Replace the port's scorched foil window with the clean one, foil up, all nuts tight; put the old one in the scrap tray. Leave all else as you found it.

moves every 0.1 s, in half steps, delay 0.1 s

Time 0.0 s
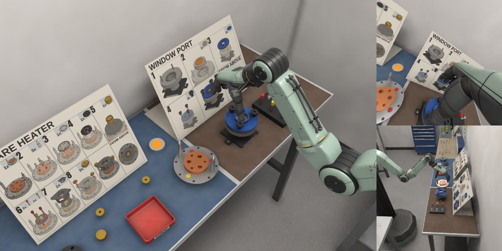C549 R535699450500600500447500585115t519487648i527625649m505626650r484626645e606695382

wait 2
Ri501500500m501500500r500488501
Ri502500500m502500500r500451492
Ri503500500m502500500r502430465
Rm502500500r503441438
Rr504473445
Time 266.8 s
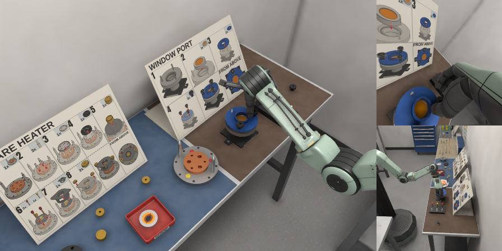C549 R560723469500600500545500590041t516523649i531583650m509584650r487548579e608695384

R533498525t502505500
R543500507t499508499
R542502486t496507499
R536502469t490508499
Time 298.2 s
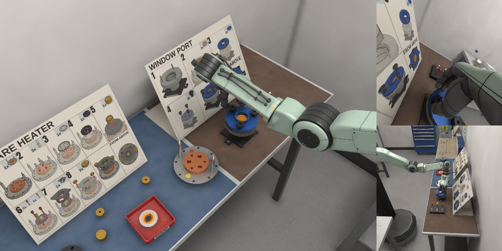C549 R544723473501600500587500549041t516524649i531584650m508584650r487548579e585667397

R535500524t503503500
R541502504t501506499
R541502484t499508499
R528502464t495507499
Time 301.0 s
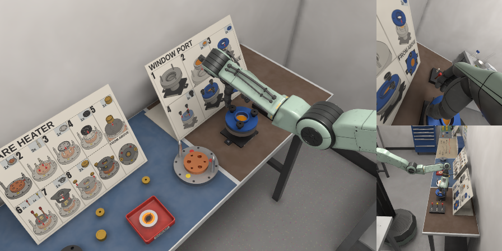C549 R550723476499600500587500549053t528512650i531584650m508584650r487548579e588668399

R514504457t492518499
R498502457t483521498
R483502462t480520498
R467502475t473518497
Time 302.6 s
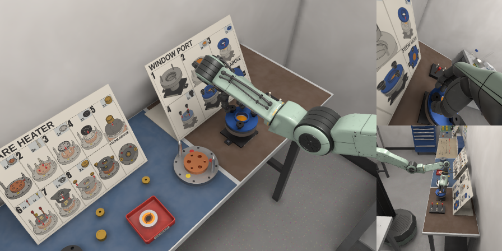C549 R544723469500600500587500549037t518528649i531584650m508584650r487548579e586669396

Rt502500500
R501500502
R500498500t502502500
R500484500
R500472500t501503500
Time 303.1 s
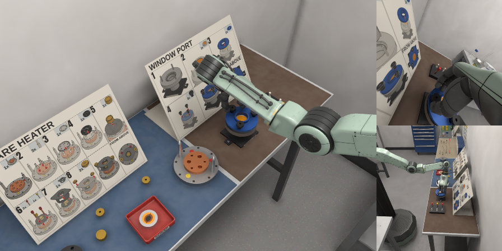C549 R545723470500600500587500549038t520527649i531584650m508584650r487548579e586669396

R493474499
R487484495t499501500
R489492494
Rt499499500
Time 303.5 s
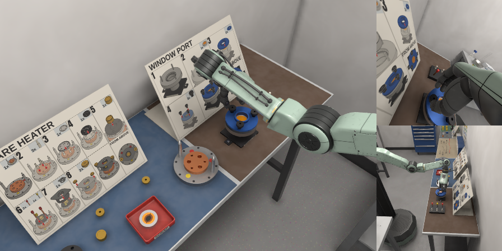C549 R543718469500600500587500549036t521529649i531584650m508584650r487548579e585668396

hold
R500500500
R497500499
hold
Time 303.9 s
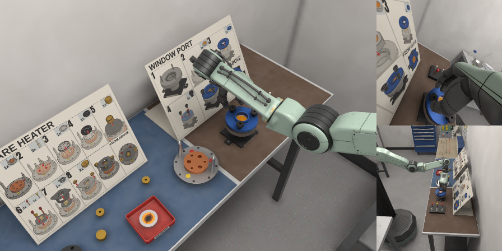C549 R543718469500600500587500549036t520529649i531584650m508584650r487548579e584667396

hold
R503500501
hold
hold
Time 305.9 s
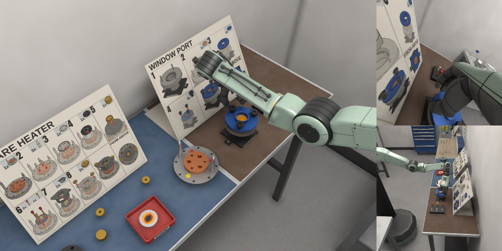C549 R545723476500600500587500549040t521525649i531584650m508584650r487548579e585664400

R540500482t497505499
R525502463
R508502453t491501500
R481502458t493496500
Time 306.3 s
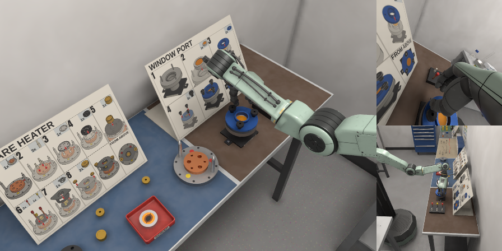C549 R553723474500600500587500549031t523534648i531584650m508584650r487548579e591674397

R463504470t495493501
R456504493t499491501
R457502512t502490502
R474498531t505494501
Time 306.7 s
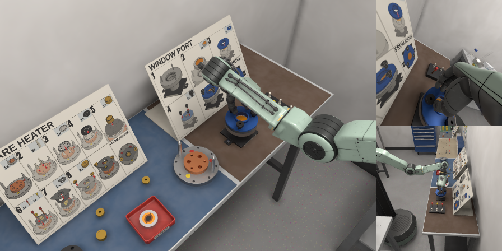C549 R548723468500600500587500549034t513531648i531584650m508584650r487548579e588673394

R496498541t504498501
R519500538t503501500
R535498524t502504500
R541500504t501506499
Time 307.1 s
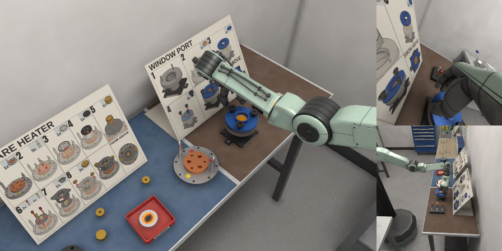C549 R546723476500600500587500549042t519523649i531584650m508584650r487548579e585664400

R538502483t498507499
R526502465t495506499
R512502453t489508499
R494502452t483508499
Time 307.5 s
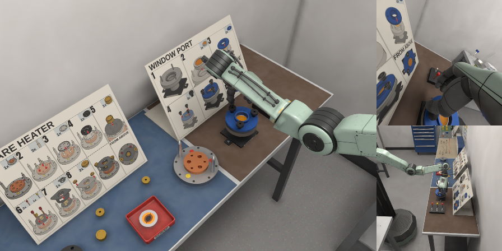C549 R552723475499600501587500549041t534524649i531584650m508584650r487548579e591673397

R477502458t478505500
R460502469t471500500
R452502480t468493501
R463500481t467485501
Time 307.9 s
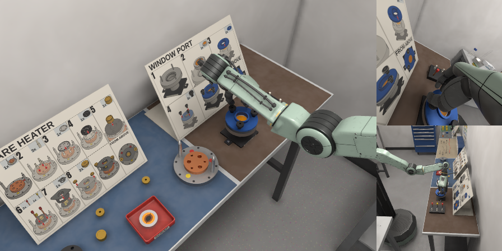C549 R547723471500600501588500547020t538545645i531584650m508584650r487548579e588671396

R481502478t470478502
Rt474480500
Rt500492501
R505500507t513500502
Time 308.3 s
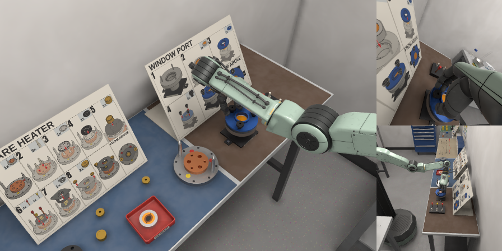C549 R542723468500600500587499549037t504527646i531584650m508584650r487548579e584667395

Rt516504502
R500494500
R498482496
R499474498t502501500
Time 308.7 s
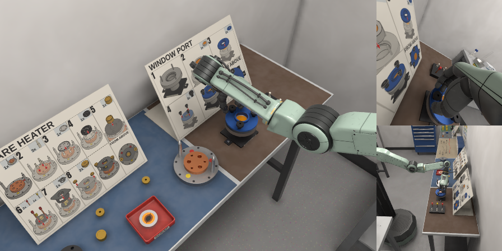C549 R543723469500600500587500549038t517527648i531584650m508584650r487548579e585667396

R500476500
R500482500
R500490500
hold
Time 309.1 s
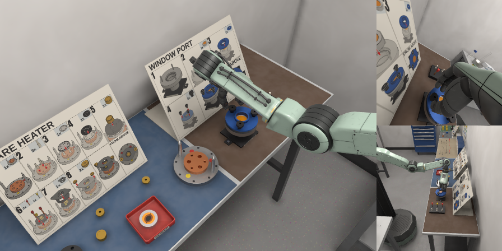C549 R543718469500600500587500549036t519528649i531584650m508584650r487548579e584667396

hold
hold
hold
R500510500
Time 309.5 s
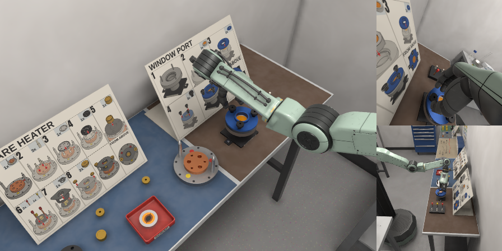C549 R543717469500600500587500549036t519528649i531584650m508584650r487548579e584667396

R500522500
R502524499
R500520500
R500514500
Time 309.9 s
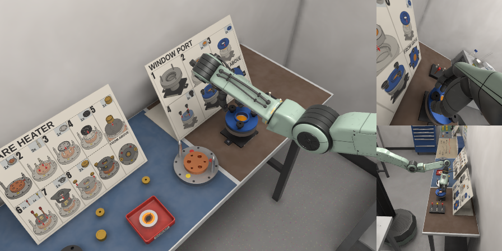C549 R543722469500600500587500549036t519528649i531584650m508584650r487548579e585667396

R500506500
hold
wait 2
R500500500500478500500
R500500500500456500500
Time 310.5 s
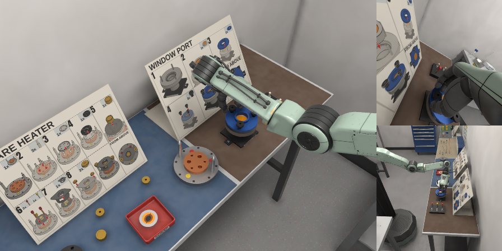C549 R542723469500600500587500549036t519528649i531584650m508584650r487548579e584667396

R502500499500448500500
R502500499500448500500
R502502499500440500500
R500502500501428502500
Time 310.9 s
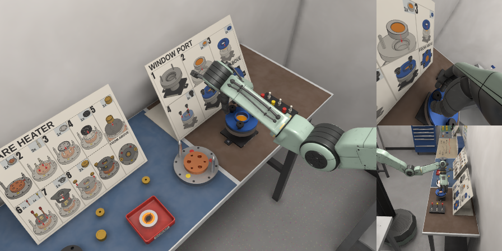C549 R543723469500600500564500577036t519528649i531584650m508584650r487548579e592680390

R500500500501424502500
R503500501500424500500
R503500501500424500500
R500502500501426502500
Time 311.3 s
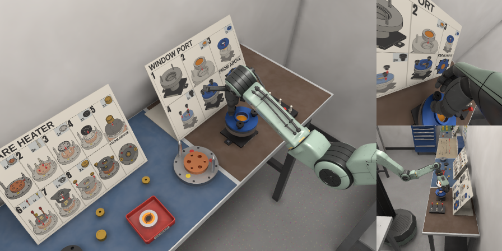C549 R542723469501600500513500599036t519529649i531584650m508584650r487548579e604692384

R500500500499428503500
R500500500499428503500
R501500502499426503500
R501500502499428503500
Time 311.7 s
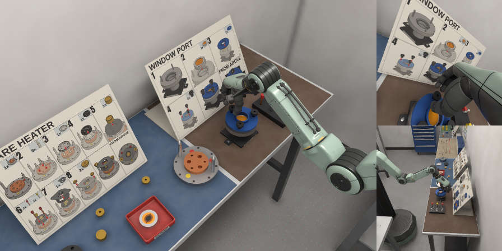C549 R543723469501600500458500591036t519529649i531584650m508584650r487548579e613697384

R501502502498428501500
R500502500498428501500
R501500502499426503500
R501500502496426502500
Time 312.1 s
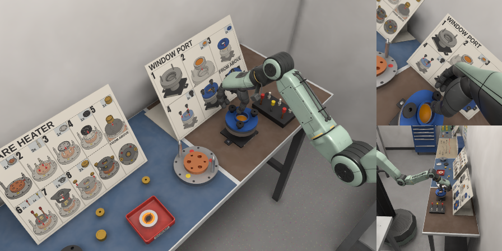C549 R543723469501600501416500555036t519529649i531584650m508584650r487548579e617696390

R501498502496426502500
R500498500498426501500
R500500500498426501500
R500498500498432501500
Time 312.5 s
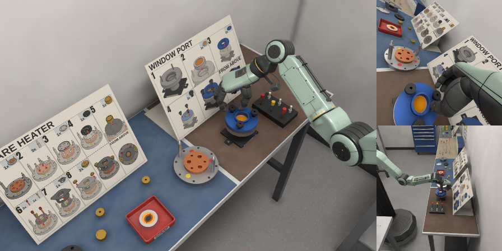C549 R543723469500600501400500501036t519529649i531584650m508584650r487548579e616687402

R500498500497444499500
R500498500497454499500
R500498500498458501500
R501498502500458500500
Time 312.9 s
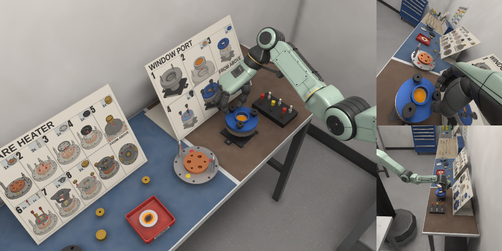C549 R542723469500600500410500457036t519529649i531584650m508584650r487548579e611674412

R500498500500462500500t500501500i500498500m500498500
R501500497499478498500t500502500i500499500m500499500
Rt501509498i500496499m500496499r500501498
Rt500502500i500497500m500497500r500500501
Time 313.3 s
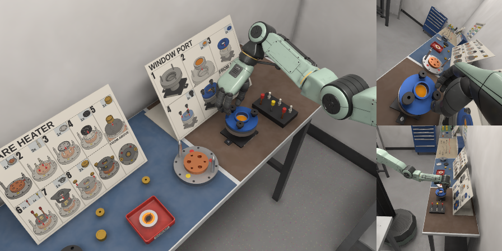C549 R543723469500600500424500436034t519529649i531583650m508583650r487548579e606662419

R501500502500504500500t500503500i500495500m500494500r500500501
R501500502500506500500t499496501i500493501m500493501
Ri500496500m500495500
R500500500500504500500i500495500m500495500
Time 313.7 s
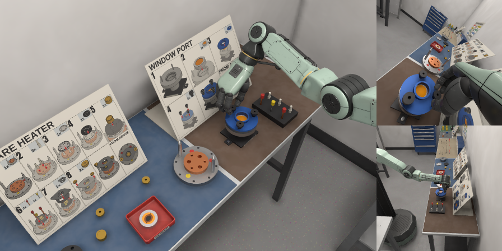C549 R543723469500600500423500437026t520533648i531579650m508578650r487548580e607662418

R500500500500508500500t500504499i500497499m500498499
R502500499500524500500t501514497i499493498m499495498r500500497
R502500499500538500500t502522495i498490497m499491496r500500496
R502500499501544502500t502522493i498488496m499490495
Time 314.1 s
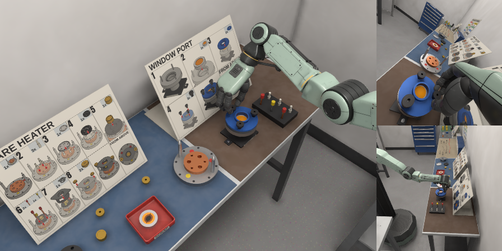C549 R543723469500600500417500445019t519535648i531573650m508573649r487548579e608667416

R500500500501548502500t503521493i498487496m500488495r500500496
R500500500500554500500t503519494i498488496m500489496
R500500500500564500500t504521494i498487496m500488496r500500497
R500500500500572500500t504521493m499488495r500501497
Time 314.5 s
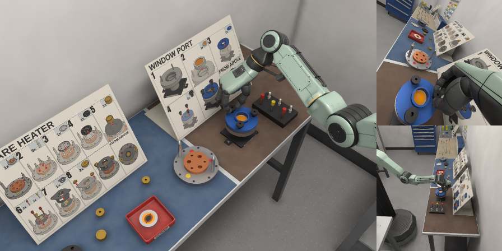C549 R543723469500600500402500479016t518537648i531572650m508572649r487548574e614681407

R500502500500574500500t504522493r500501497
R500502500500574500500r500501497
R499500498502576499500r500501497
R500502500502574499500
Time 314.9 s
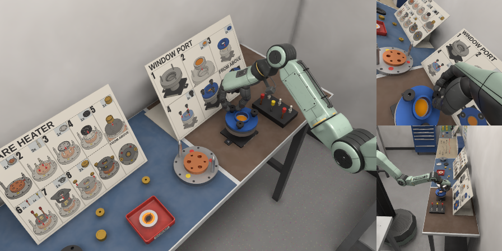C549 R543723469500600499404500527015t519537648i531572650m508572649r487549571e617693395

R500502500500572500500
R499500498500572500500r500502499
R500500500501574497500
R500502500501574497500
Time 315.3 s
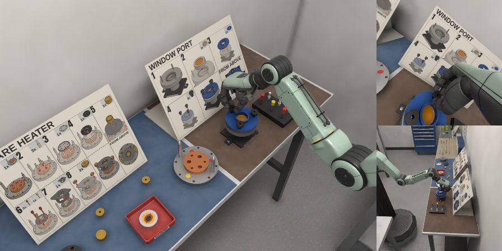C549 R543723469499600500438500578015t518537648i531572650m508572649r487551568e616698386

R499500498501572497500
R500500500499572498500
R500500500499574498500
R500500500501564497500
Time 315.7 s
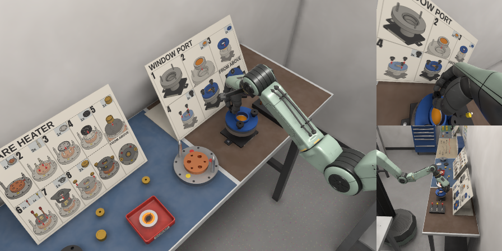C549 R543723469499600500489500599015t518537648i531571650m508572649r487552568e609696383

R500500500501536497500t507522493
Rt507520494i498490497m499490496
R500500500t508522493i498489496m499488495
hold
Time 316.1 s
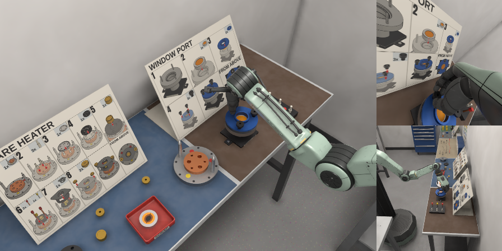C549 R543723469500600501519499598015t517537648i531571650m508572649r487552568e603692384

R497500499500498500500t504514496i498493497m500493497
R497500499500496500500t500502500i499499500m500499500
R497500499498494501500t500499500i500501500m500501500
R500500500498494501500m500501500
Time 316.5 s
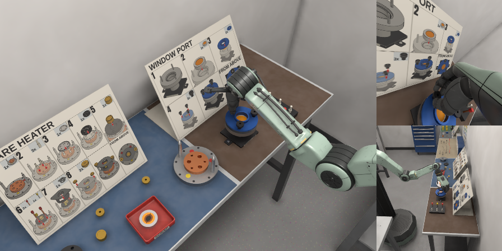C549 R543723469500600501517499599016t517536648i531572650m507572650r487552568e603692384

R500502500500494500500t501499500i500501500
R499500498500494500500m500501500
R499500498500492500500t500498500i500503500m500503500
R498502501500488500500t501495500i499508500m501508500r500499503
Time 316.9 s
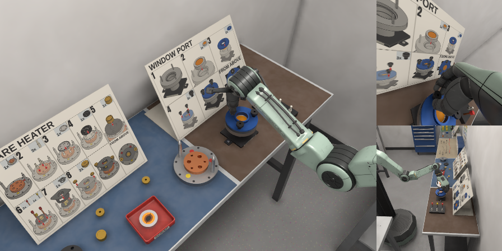C549 R543723469500600500512500599020t517534648i531573650m507574650r487552568e604693384

R498504501500486500500t501496500i499508499m501508499r500498506
R500502500i500505500m501505500r500499506
Rt502504500i500495500m500495500r500497509
R502500499500502500500t501508501i500490501m500490501r500498507
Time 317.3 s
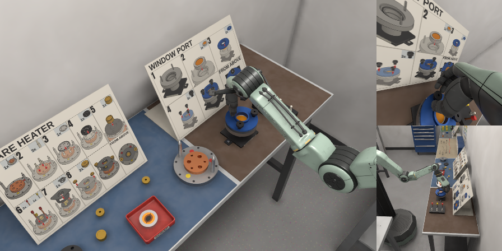C549 R542724469500600500504500600032t518530648i531581650m508582649r487550573e606694383

R502500499500504500500t501511501i500489500m500488500
R500500500500506500500t500510501i500495500m500495500
R500500500500506500500t501505498i499496498m500497498
R500502500500504500500t503522491i498488495m499489494r500500497
